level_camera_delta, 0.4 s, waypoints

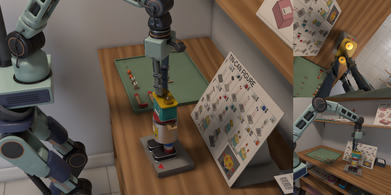R 21 743 1217, 0 100 0, -50 0 -87, 24. Base. Camera 1012, -2 54 84, 100 4 0

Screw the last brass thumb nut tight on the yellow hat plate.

R500500500500598500491 B500500500
